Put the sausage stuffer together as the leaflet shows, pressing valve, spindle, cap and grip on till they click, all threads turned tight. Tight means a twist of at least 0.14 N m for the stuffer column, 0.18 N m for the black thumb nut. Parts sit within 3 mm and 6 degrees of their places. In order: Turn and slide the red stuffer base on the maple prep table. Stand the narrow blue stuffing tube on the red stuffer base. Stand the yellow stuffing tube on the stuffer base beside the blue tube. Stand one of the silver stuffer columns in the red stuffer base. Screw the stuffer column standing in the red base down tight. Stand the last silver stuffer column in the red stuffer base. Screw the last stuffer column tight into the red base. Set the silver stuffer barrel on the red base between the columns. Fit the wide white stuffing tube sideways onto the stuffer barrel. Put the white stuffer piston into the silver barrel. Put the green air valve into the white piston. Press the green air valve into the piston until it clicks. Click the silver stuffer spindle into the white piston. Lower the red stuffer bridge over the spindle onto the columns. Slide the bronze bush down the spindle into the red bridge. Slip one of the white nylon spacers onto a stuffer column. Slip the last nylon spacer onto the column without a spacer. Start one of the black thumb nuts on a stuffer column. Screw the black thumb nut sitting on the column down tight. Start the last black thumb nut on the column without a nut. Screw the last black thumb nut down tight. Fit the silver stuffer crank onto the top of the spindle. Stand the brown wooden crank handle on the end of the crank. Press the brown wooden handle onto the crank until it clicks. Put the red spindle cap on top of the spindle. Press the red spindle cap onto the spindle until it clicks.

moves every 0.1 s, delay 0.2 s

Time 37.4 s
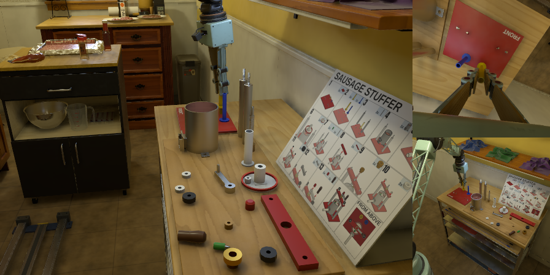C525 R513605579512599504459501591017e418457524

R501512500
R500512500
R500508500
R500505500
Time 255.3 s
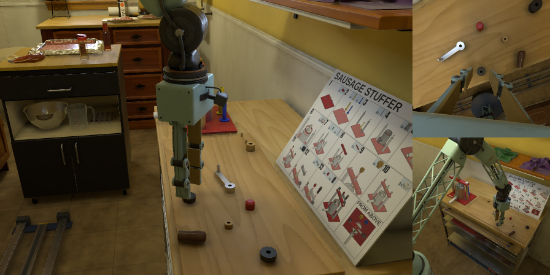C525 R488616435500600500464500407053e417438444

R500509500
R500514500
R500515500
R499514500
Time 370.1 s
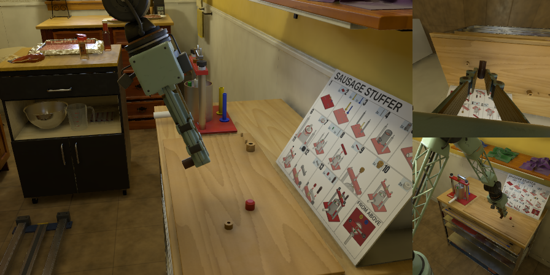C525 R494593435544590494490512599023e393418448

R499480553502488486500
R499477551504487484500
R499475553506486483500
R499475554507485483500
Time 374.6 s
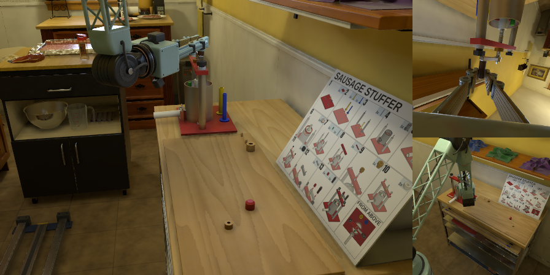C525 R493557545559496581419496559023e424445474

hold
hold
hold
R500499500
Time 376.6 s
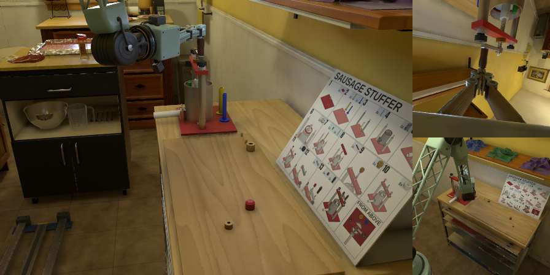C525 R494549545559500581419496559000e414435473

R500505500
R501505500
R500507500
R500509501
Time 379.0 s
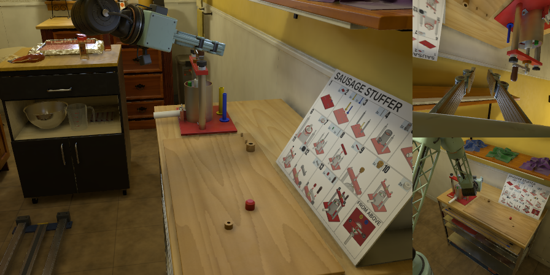C525 R505560505578542547447502585044e392417463

R513528452487519519500
R513527451488519520500
R512528452490519521500
R512528452493519522500
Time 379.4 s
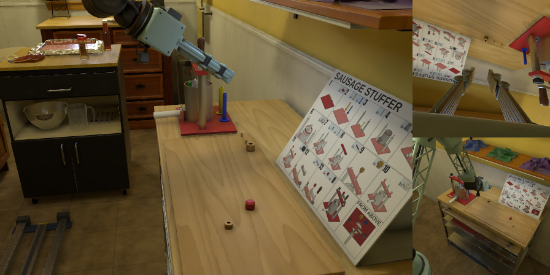C525 R509570487573564525465504594044e387415463

R513527453494519521500
R513526452495519520500
R513525452497519520500
R516523447499519521500
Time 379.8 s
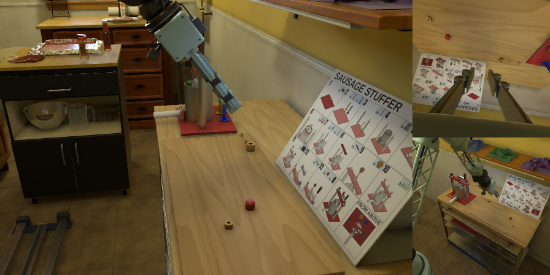C525 R513583469554584503489504599044e395419462

R515526447500518520500
R513530453501517518500
R512532454502516517500
R512535456503515516500
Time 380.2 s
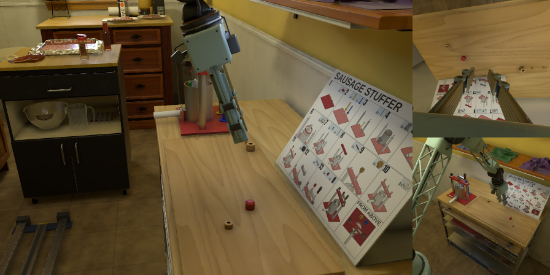C525 R518594447527596495514501599044e410431454

R511538462503513513500
R508538468503511511500
R505531479503507508500
R503524490501504505500
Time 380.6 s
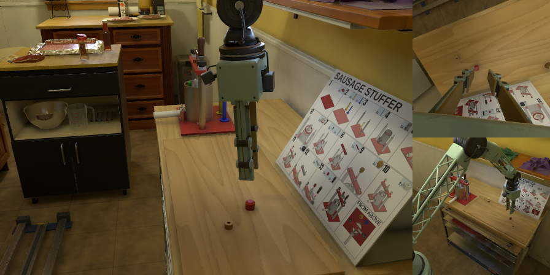C525 R522609431504600499532500595044e428449443

R500514498
R501508500499500499500
R500504500
R500501501500500499500
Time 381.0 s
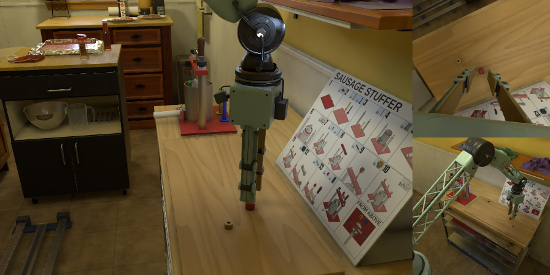C525 R523616428499600500536500593044e434456440

hold
R500499500
hold
R500504500
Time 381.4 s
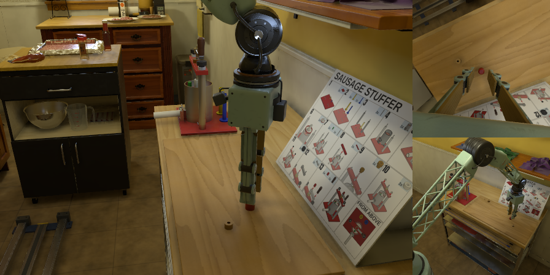C525 R523616428500600500536500593044e434456440

R500509501
R500514501
R500515500
R500513500
R500510500
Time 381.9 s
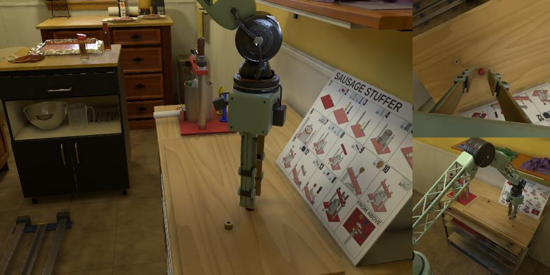C525 R523620428500600500536500593044e436458440

R500505500
hold
hold
R500500500500500500474
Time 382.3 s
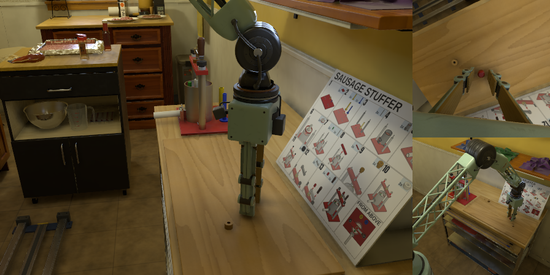C525 R523624428500600500536500593044e437460440

hold
hold
hold
hold
hold
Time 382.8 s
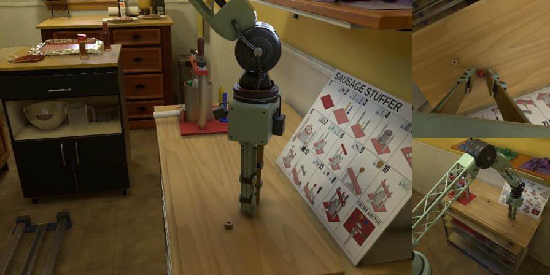C525 R523624428500600500536500593021e437460440

R500496501
R500488501500500500495
R499477505500499500500
R497465512500498500500
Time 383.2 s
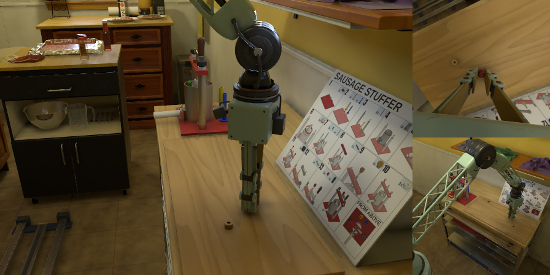C525 R523622428500600500536500593021e436459440

R495457521500497500500
R493455527500497501500
R492457531500497502500
R493458533500496502500
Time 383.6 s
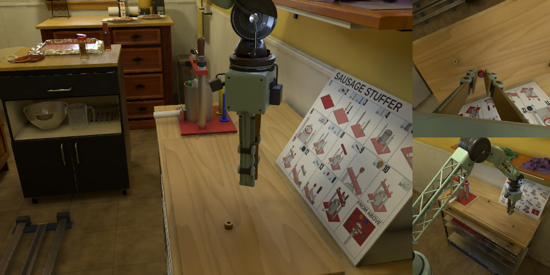C525 R521605436501600500532500595021e428448446

R492458534500496501500
R492459535501496501500
R492460536501495501500
R492461537501495501500
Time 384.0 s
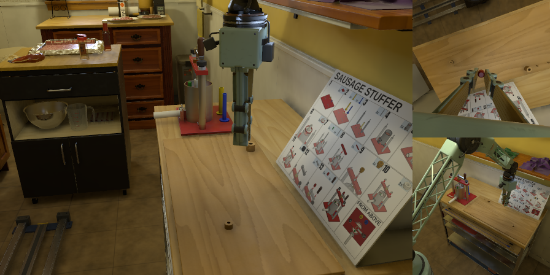C525 R518585452501600499526501597021e419438454

R491461537501495501500
R491460536501495501500
R491461536501495502500
R491461538501495502500
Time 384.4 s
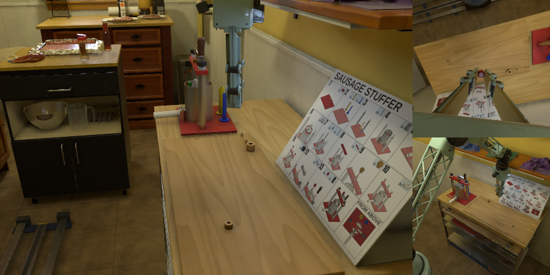C525 R514568468501600499519501598021e410430462

R491463540501494501500
R491465541501494501500
R491469542501494501500
R490472545501495501500
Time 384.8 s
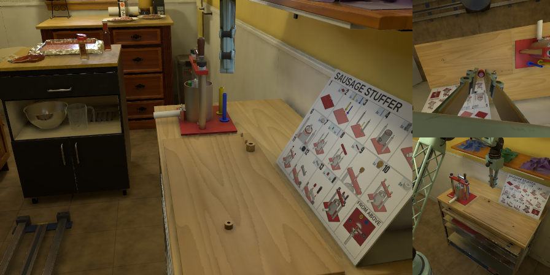C525 R511553485501600499510501599021e402425470

R489475547501495501500
R489479549501494501500
R489484550501494501500
R487488552501495501500
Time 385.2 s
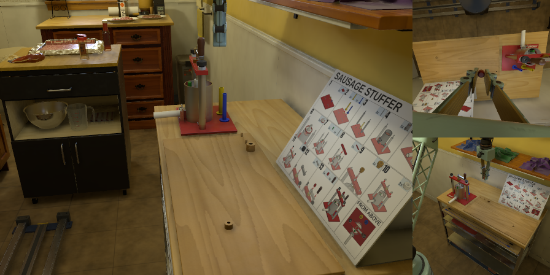C525 R506542505500600499502501600021e397422478

R488492553501495500500
R487497553501495500500
R487501553502495501500
R488504552502496501500
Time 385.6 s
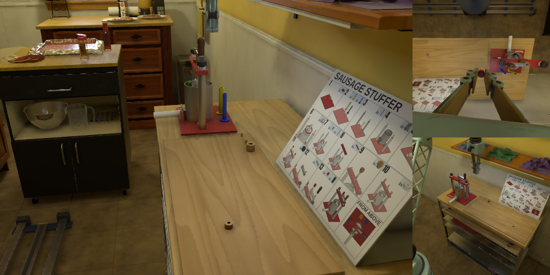C525 R501540528500600499495501600021e394422489

R489507552502496500500
R488511553501496500500
R488513552501496500500
R488516550501496500500
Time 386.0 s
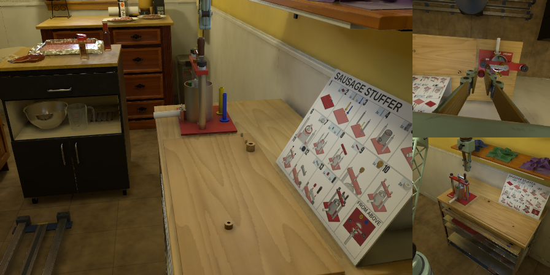C525 R497542547500600499489501599021e395425500

R490520542502497500500
R493523530502498500500
R496521516
R498516507
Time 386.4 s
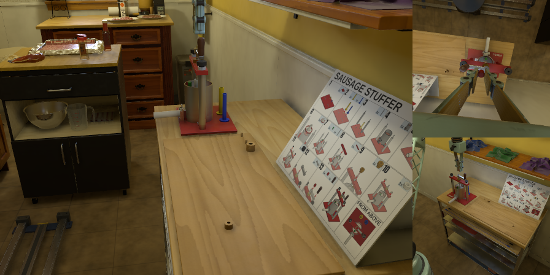C525 R493551566500600499485501599021e396430510

R500510501
R500506499
R500504500
hold
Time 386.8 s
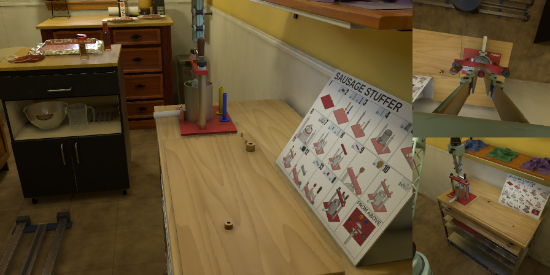C525 R493555567500600500485500599021e397431511

hold
hold
R500501500
R499503500500500499500
R499504500
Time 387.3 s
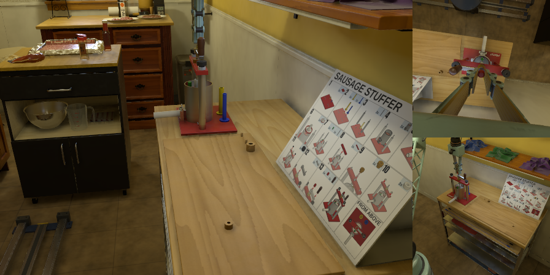C525 R493556567500600500485500599021e397431511

R499504500
R500504500
R500505500
R500504500
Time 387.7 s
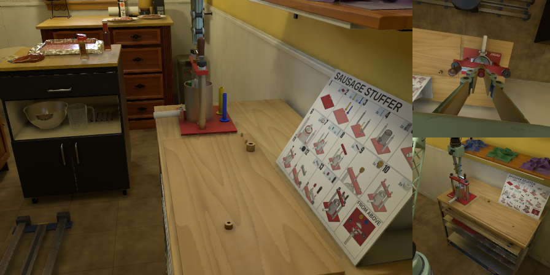C525 R492557567501600500485500599021e397431511

R500504500
R500503500
R500503500
hold
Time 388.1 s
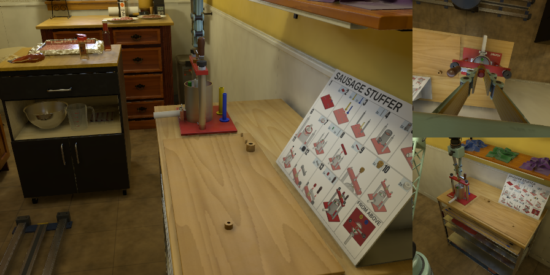C525 R492559567501600500485500599021e397432511

hold
R500500500500500500513
hold
hold
hold
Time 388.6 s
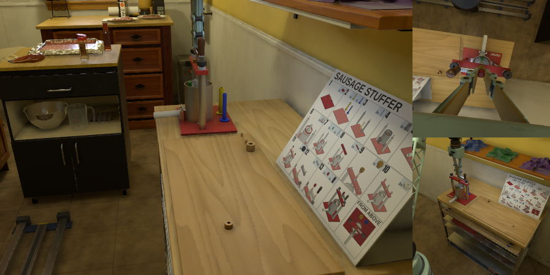C525 R492560567501600500485500599022e397432511

hold
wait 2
R500495500
R500490500500499500500
R500486499
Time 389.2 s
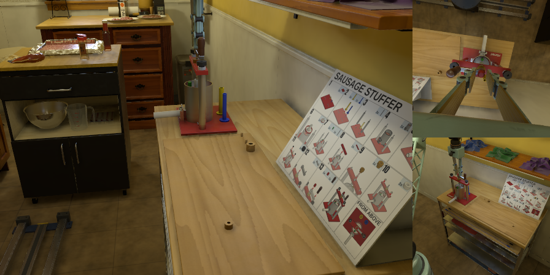C525 R492560567501600500485500599034e397432511

R500487500
R500493500
R500498500
hold
